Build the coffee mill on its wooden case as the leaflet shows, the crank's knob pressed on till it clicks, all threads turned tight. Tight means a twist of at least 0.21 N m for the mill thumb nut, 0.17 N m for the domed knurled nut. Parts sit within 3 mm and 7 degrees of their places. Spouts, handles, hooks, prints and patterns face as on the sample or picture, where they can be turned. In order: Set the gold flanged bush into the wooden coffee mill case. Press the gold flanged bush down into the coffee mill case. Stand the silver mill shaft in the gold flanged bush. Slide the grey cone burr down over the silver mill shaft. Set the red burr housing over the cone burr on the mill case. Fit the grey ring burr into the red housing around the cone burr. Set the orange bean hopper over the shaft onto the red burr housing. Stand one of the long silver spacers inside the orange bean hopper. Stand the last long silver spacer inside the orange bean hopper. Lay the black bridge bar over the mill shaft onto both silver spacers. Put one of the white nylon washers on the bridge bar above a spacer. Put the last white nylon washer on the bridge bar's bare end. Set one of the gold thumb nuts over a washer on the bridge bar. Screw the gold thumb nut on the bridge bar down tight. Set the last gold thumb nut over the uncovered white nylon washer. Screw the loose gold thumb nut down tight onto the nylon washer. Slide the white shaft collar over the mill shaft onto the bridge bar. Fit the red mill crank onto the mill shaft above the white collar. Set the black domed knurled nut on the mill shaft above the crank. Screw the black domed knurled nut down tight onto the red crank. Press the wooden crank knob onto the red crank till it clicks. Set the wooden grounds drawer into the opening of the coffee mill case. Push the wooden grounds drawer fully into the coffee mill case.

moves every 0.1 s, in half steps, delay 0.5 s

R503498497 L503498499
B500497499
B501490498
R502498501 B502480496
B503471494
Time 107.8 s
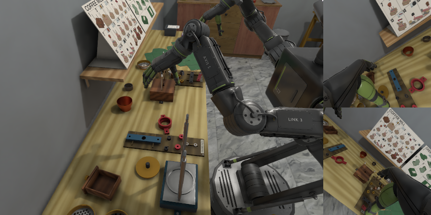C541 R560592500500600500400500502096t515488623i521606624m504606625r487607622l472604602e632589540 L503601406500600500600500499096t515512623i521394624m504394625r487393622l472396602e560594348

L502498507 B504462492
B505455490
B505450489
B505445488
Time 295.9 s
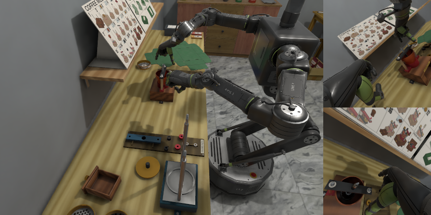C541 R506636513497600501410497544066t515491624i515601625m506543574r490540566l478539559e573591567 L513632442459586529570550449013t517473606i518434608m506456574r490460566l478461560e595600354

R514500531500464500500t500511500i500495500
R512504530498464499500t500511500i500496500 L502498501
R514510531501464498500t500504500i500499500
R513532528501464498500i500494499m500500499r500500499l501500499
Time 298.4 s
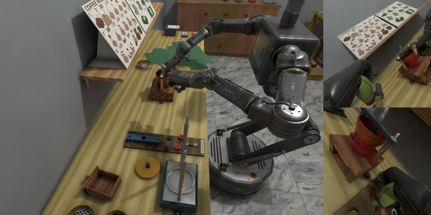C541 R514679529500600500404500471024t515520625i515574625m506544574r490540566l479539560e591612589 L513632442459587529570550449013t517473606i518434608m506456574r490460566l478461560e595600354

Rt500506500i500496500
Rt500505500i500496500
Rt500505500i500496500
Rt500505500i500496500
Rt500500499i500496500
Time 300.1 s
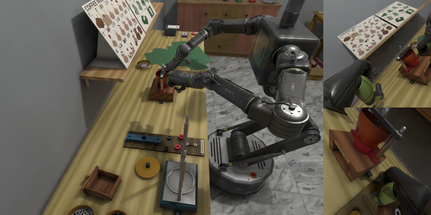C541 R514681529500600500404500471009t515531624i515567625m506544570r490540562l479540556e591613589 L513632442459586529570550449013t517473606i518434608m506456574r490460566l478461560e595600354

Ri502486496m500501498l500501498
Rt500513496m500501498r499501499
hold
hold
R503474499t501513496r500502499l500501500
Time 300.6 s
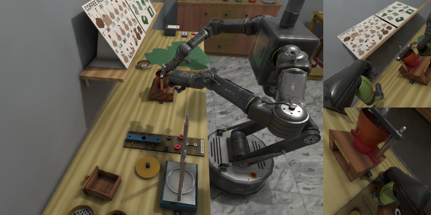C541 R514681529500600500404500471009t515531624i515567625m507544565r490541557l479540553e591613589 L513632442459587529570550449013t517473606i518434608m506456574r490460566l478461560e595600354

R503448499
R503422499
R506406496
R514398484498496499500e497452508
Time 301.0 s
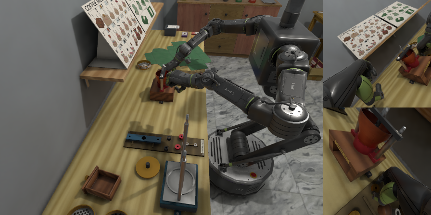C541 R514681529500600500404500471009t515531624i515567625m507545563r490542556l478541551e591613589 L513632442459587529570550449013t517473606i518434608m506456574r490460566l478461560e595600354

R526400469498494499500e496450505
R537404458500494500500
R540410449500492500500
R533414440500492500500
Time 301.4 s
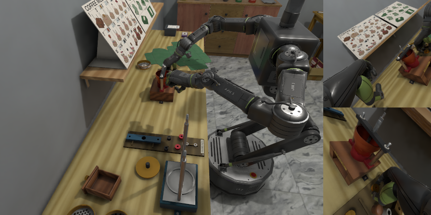C541 R514669529500600500404500471009t514531624i515567625m507545563r490543556l478542551e591609591 L513632442459587529570550449013t517473606i518434608m506456574r490460566l478461560e595600354

R519422432501490498500
R493436421501490498500
R465454415500490500500e445472431
R443474417498490499500e444480420
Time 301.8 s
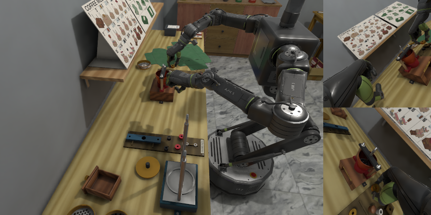C541 R520648521499600499406499467009t514531624i515567625m507545563r490543556l478542551e591599592 L513632442459587529570550449013t517473606i518434608m506456574r490460566l478461560e595600354

R428488422498492499500
R426500430500492500500
R434508437499494502500
R456520458499496502500
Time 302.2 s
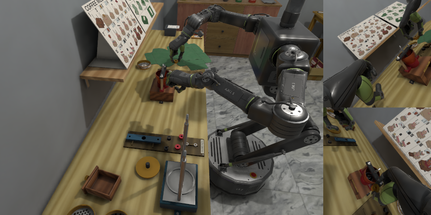C541 R521632505500600500408500460009t514531624i515567625m507545563r490543556l478542551e583592584 L513632442459587529570550449013t517473606i518434608m506456574r490460566l478461560e595600354

R481528482
R494522498
hold
hold
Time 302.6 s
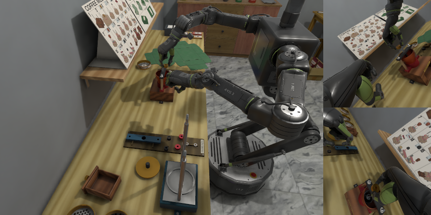C541 R506631488501600500411501455009t514531624i515567625m507545563r490543556l478542551e572589565 L513632442459587529570550449013t517473606i518434608m506456574r490460566l478461560e595600354

hold
hold
R504502501497500501500
R508504503
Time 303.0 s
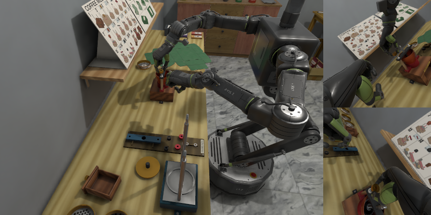C541 R501635483500600500411500453009t514531624i515567625m507545563r490543556l478542551e569592557 L513632442459587529570550449013t517473606i518434608m506456574r490460566l478461560e595600354

R508506503
R504506501
R502506501
R502506501
R503506503
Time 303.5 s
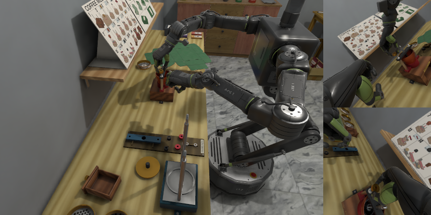C541 R501636483500600499411500453009t514531624i515567625m507545563r490543556l478542551e569593558 L513632442459586529570550449013t517473606i518434608m506456574r490460566l478461560e595600354

R503508503
R502494501
hold
hold
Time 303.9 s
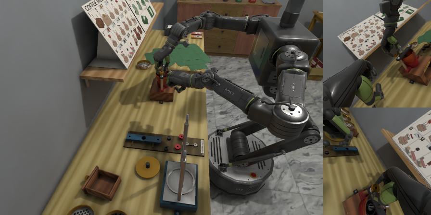C541 R502638483500600499411499453009t514531624i515567625m507545563r490543556l478542551e569594558 L513632442459586529570550449013t517473606i518434608m506456574r490460566l478461560e595600354

hold
hold
hold
R503494503
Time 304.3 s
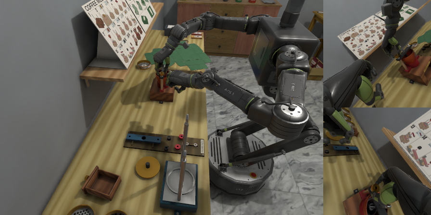C541 R502639483500600499411500453010t514531624i515567625m507545563r490543556l478542551e569595558 L513632442459587529570550449013t517473606i518434608m506456574r490460566l478461560e595600354

R503492503
hold
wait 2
R502498501
R502498501502500501500
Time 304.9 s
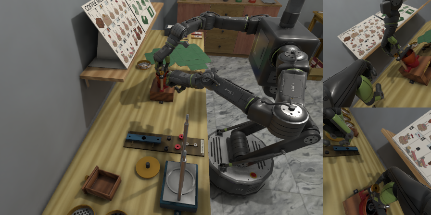C541 R502638483500600499411499453010t514531624i515567625m507545563r490543556l478542551e569594558 L513632442459586529570550449013t517473606i518434608m506456574r490460566l478461560e595600354

R502502501
R502504501
R504506501
R503504503
R501506503
R502506501
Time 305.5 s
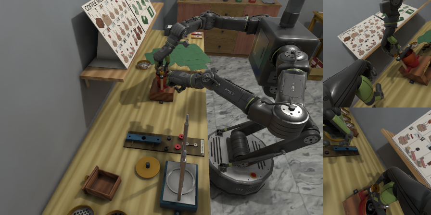C541 R502637483500600500412500453010t514531624i515567625m507545563r490543556l478542551e569594558 L513632442459586529570550449013t517473606i518434608m506456574r490460566l478461560e595600354

R502504501
hold
R502498501
hold
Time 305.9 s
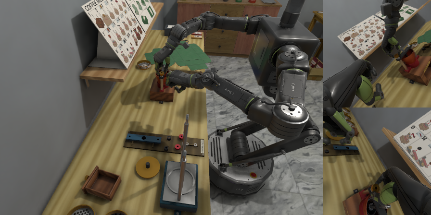C541 R502639483500600500411500453010t514531624i515567625m507545563r490543556l478542551e569595558 L513632442459586529570550449013t517473606i518434608m506456574r490460566l478461560e595600354

R501498503
hold
hold
Rt502514496i502488497
Rt502513497i502489497
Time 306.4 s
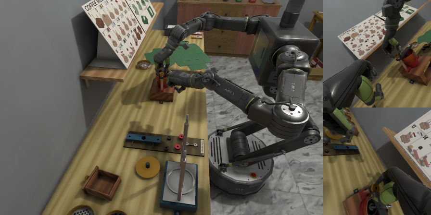C541 R502640483500600500411500453010t514530624i515566625m507545563r490543556l478542551e569595558 L513632442459586529570550449013t517473606i518434608m506456574r490460566l478461560e595600354

Rt501506499i501495499
Rt500499500i500501500
Rt500498500i500503500
Rt500496500i500504500
Rt500492500i500506500m500499504r500499502l500499501
Ri500503501m500498507r500498506l501498505
Rt500496500m500498507r500499504l500499503
Ri500499500m500500506r500497504l501499505
R499500502501500496500m500501505r500498504l501499504
R497506501503500491500
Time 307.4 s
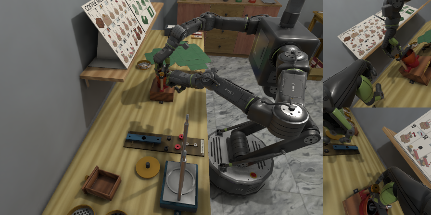C541 R502640483500600500411500453016t515527625i515570625m507545563r490543556l478542551e569595558 L513632442459586529570550449013t517473606i518434608m506456574r490460566l478461560e595600354

R494504483503500491500r500500502l500500502
R489502462r500500502l500500501
R471500462
R453498478r500501501
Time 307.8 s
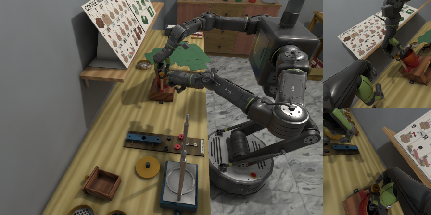C541 R502640483500600500411500453021t515521625i515572625m507543571r490540561l478540556e569595558 L513632442459586529570550449013t517473606i518434608m506456574r490460566l478461560e595600354

R452498508t499506499r500501501
R463500537t496507499
R494500551t494504499
R530500552t493500500
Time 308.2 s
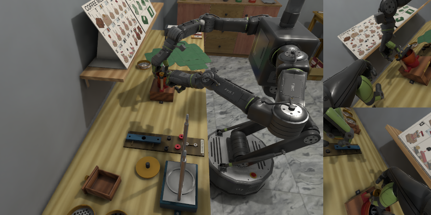C541 R499641478505600502412506454025t515518625i515572625m507544574r490539565l478539559e567595551 L513632442459586529570550449013t517473606i518434608m506456574r490460566l478461560e595600354

R554500528t495495500e513496562
R560500499t498491501
R538496471t501493501
R506498455t503496501
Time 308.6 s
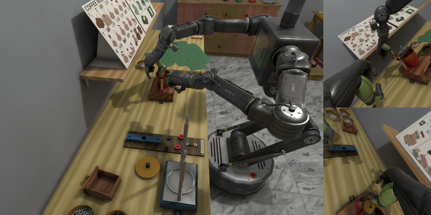C541 R490641479505600502411505454017t519526624i515572625m507544574r490540566l479539559e566596542 L513633441459587529570550450013t517473606i518434608m506456574r490460566l478461560e595600354

R473500462t503499501
R451500484t503502500
R451500512500500500500t501505500
R466500539t497507499
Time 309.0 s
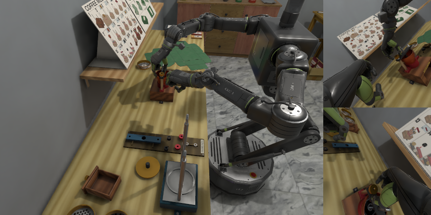C541 R500641483505600502411505454020t511522624i515572625m507544574r490540566l479539559e568595554 L513632443459586529570550449013t517473606i518434608m506456574r490460566l478461560e595600354

R496498552t494504499
R531498550t492499500
R554500528t494494501
R562500499t497490502e509496540
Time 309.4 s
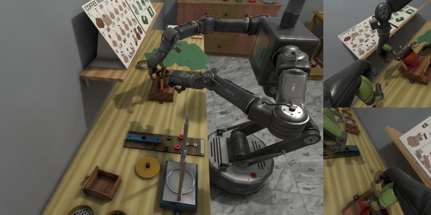C541 R494641476505600502412505454025t520517625i515572625m507544574r490540566l479539559e566596544 L513632441459586529570550450013t517473606i518434608m506456574r490460566l478461560e595600354

R540498472t501492501
R505496457t503495500
R475500465t503499500
R451502484t503503500
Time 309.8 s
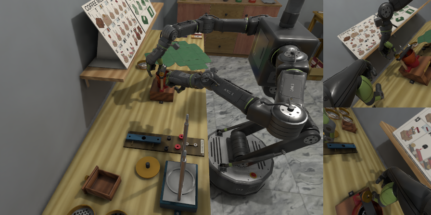C541 R494641484505600502411505454013t513529623i515572625m507544574r490540566l479539559e567596549 L513632442459587529570550449013t517473606i518434608m506456574r490460566l478461560e595600354

R451502512t501508500
R465500538t497509499
R496500552t494505499
R530500552t493500500
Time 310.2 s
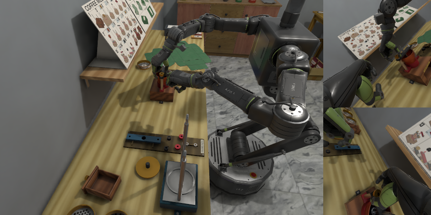C541 R499641478505600502412506453026t513516624i515572625m507544574r490540566l479539559e567595550 L514632442459586529570550450013t517473606i518434608m506456574r490460566l478461560e595600354

R553498530t494495501e510496559
R562498499t498490502
R541498470t501492501
R507500458t503495500
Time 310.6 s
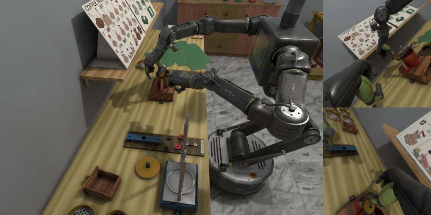C541 R491641479505600502412506454017t519526624i515572625m507544574r490540566l479539559e566596542 L513633441459587529570550450013t517473606i518434608m506456574r490460566l478461560e595600354

R475500465t503499500
R451500484t503502500
R451500512t501507500
R465500538t497509499
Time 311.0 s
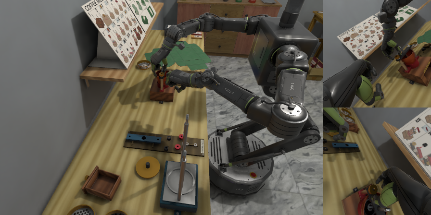C541 R500641483505600502412505454020t511522624i515572625m507544574r490540566l479539559e568596554 L513632443459586529570550449013t517473606i518434608m506456574r490460566l478461560e595600354

R496500552t494506499
R530498552t493501500
R553498530t494495501e510496559
R561500501t497490502e510492542
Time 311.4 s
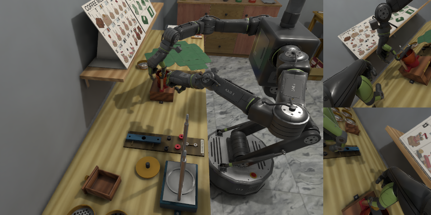C541 R494641476505600502412506453027t520516625i515572625m507544574r490540566l479539559e566596544 L513632441459586529570550450013t517473606i518434608m506456574r490460566l478461560e595600354

R542498473t500490501e499494502
R510498457t503493501e493498467
R475498463t503498500e490506447
R451500482t504501500e490506441
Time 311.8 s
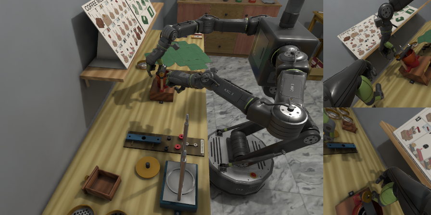C541 R494641484505600502411505454012t513531623i515572625m507544574r490540566l479539559e567596549 L513632442459587529570550449013t517473606i518434608m506456574r490460566l478461560e595600354

R449502511t502507500e494502459
R465500538t497509499
R495498554t493506499
R530498552t492501500
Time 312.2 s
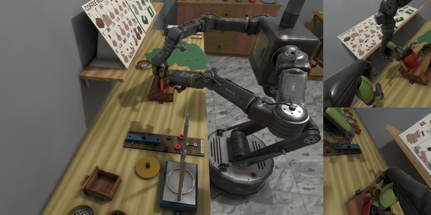C541 R500641478505600502412506453026t512516625i515572625m507544574r490540566l479539559e567595551 L514632442459586529570550450013t517473606i518434608m506456574r490460566l478461560e595600354

R554498533t494495501
R562500506t498491502
R546498491t501492501
R519498494t502495500
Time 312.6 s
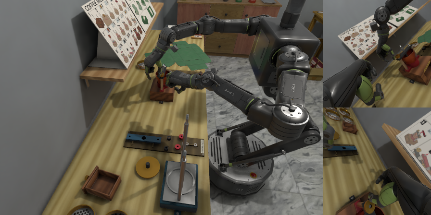C541 R491641479505600502412506454017t520525624i515572625m507544574r490540566l479539559e566596542 L513633441459587529570550450013t517473606i518434608m506456574r490460566l478461560e595600354

Rt502499500
R502500505500500500500t502501500
hold
hold
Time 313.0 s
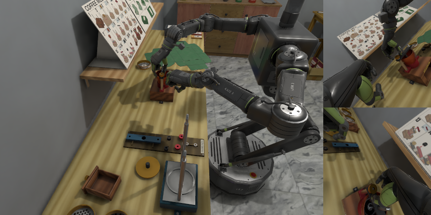C541 R500641484505600502412505454020t512523624i515572625m507544574r490540566l479539559e568596554 L513632442459586529570550449013t517473606i518434608m506456574r490460566l478461560e595600354

Rt501500500
R502496501
R495496485
R488498464
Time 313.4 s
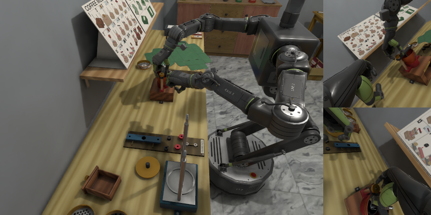C541 R501642483505600502412505454022t514521624i515572625m507544574r490540566l479539559e568596555 L513633442459587529570550450013t517473606i518434608m506456574r490460566l478461560e595600354

R471498462
R453498478
R450498507t498507499
R463500537t495509499
R496500552t492505499e506496536
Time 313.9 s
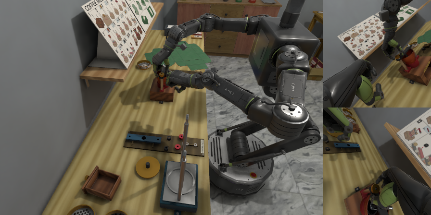C541 R501641482505600502412505454021t515521624i515572625m507544574r490540566l479539559e568596554 L513632442459586529570550449013t517473606i518434608m506456574r490460566l478461560e595600354

R531498550t493500500
R553498530t495496501
R561498503t498493501
R548496479t500495501
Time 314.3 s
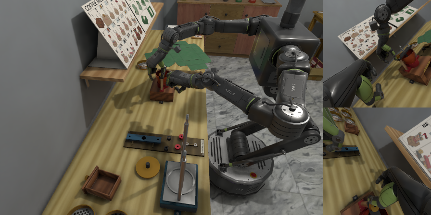C541 R493641476505600502412506453023t521519625i515572625m507544574r490540566l479539559e566596542 L513632441459586529570550450013t517473606i518434608m506456574r490460566l478461560e595600354

R531496469t502497500
R497498473t503498500
R462500488
R449500483t502500500
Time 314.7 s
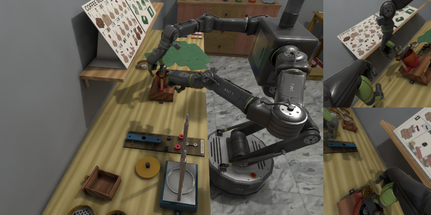C541 R496641485505600502411505454017t512526624i515572625m507544574r490540566l479539559e568596553 L513632442459587529570550449013t517473606i518434608m506456574r490460566l478461560e595600354

R452500467
R484498473t496510499
R532498495t496507500e502492522
R556494523t499502500
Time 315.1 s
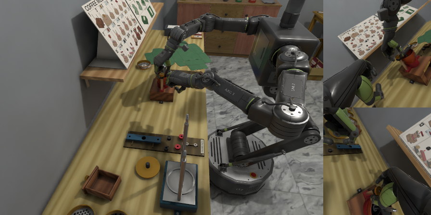C541 R502641479505600503412505454021t513521624i515572625m507544574r490540566l479539559e568596552 L513632442459586529570550450013t517473606i518434608m506456574r490460566l478461560e595600354

R552492543t500499500
R515496533
R467500509
R447500481
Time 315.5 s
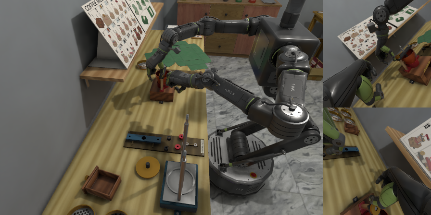C541 R494642473505600503412506454022t516520624i515572625m507544574r490540566l479539559e566596541 L513632442459587529570550450013t517473606i518434608m506456574r490460566l478461560e595600354

R453500461t499504500
R485500471t496513499
R532498495t496510499
R556494523t499502500
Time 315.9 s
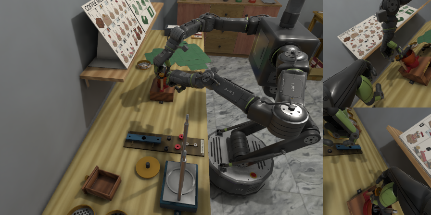C541 R502641480504600502411505454021t515521624i515572625m507544574r490540566l479539559e568595553 L514632442459586529570550449013t517473606i518434608m506456574r490460566l478461560e595600354

R552494543e512494566
R515496533
R467498507t501499500
R447502481
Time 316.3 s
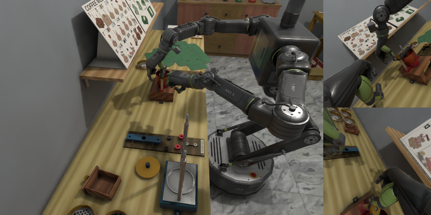C541 R494642473505600503412506454023t516520624i515572625m507544574r490540566l479539559e566596541 L513633441459587529570550450013t517473606i518434608m506456574r490460566l478461560e595600354

R452502463
R485500471t496512499
R532498495t496508499
R556494523t499502500
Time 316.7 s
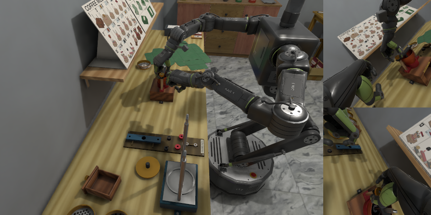C541 R502641480504600502411505454020t514522624i515572625m507544574r490540566l479539559e568595553 L514632442459586529570550449013t517473606i518434608m506456574r490460566l478461560e595600354

R553494541t500499500
R515496533e507496533
R467500509e497496480
R447500481
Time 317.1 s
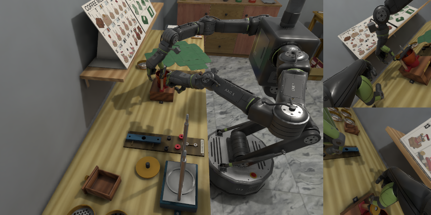C541 R494642473505600503412506454022t516520624i515572625m507544574r490540566l479539559e566596541 L513633441459587529570550450013t517473606i518434608m506456574r490460566l478461560e595600354

R453500461
R483498470t497514499
R530496494t497511499
R556494523t499503500
